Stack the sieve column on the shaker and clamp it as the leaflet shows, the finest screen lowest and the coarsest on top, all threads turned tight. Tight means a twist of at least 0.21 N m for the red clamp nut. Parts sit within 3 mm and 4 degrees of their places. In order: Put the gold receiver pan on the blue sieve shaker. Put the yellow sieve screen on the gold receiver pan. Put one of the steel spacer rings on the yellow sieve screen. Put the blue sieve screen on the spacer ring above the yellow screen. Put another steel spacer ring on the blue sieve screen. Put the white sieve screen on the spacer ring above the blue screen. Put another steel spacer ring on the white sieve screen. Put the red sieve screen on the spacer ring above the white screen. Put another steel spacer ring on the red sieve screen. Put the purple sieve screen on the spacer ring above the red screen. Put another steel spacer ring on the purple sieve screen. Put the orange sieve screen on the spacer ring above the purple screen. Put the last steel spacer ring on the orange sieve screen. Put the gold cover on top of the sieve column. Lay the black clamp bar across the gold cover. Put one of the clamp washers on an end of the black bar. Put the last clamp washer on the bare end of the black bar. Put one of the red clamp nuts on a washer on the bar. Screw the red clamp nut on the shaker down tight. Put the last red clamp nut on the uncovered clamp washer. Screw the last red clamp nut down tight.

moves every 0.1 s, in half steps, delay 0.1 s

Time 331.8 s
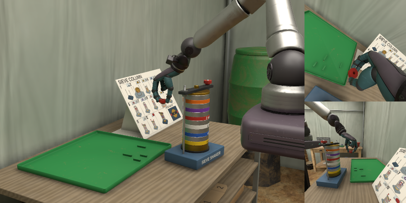C513 R509581610499600499416500554023t515526624i523565625m506563625r490543556l478542551e596476566

R510468480500448503500e605592551
R510470480501448502500e588592544
R510470480501448502500
R512472479500448500500
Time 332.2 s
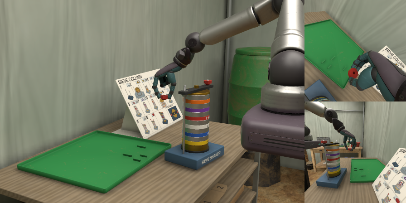C513 R510576607499600499403499525023t515526624i523565625m506563625r490543556l478542551e616493576

R510472477498448501500
R512472479498448501500
R510474477498450501500
R510474477500450500500
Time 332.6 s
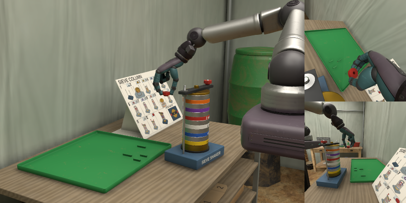C513 R512572605499600499400499501023t515526624i523565625m506563625r490543556l478542551e621501579

R510474477500450500500
R510474477500448500500
R510472480500448500500e487540520
R510472480500448500500e483540520
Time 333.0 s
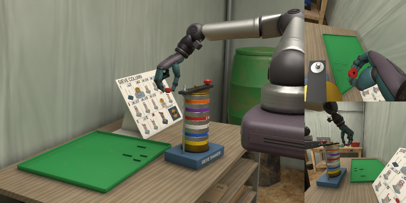C513 R514568601499600498405499469023t515526624i523565625m506563625r490543556l478542551e622510583

R510472483500450500500e480532517
R511472482500450500500
R511472482500450500500
R513472480500450500500
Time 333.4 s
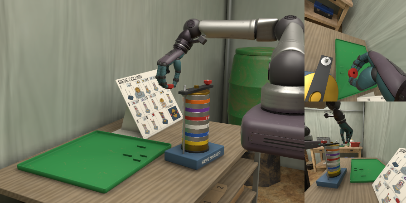C513 R515564599499600498415499447023t515526624i523565625m506563625r490543556l478542551e619514585

R514474479499450498500
R515478476499450498500
R516480475499450498500
R517480472500450500500
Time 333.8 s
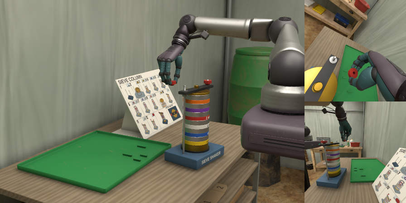C513 R517560595500600498435499424023t515526624i523565625m506563625r490543556l478542551e613515587

R518480471500448500500e472510509
R521478467500448500500
R524476462499450498500
R528470454499458498500
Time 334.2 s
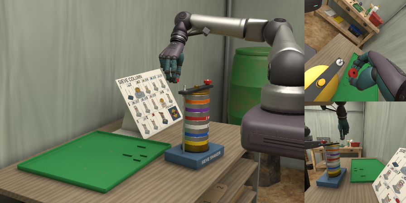C513 R520557591501600498459499409023t515526624i523565625m506563625r490543556l478542551e610516588

R532466446500466500500
R532472449500478500500
R526480458
hold
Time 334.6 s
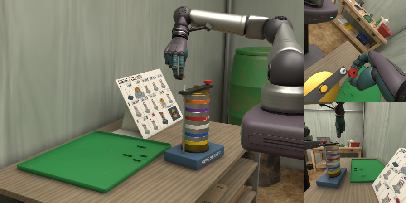C513 R525553583501600498474499404023t515526624i523565625m506563625r490543556l478542551e611514587

R508494487
hold
hold
hold
hold
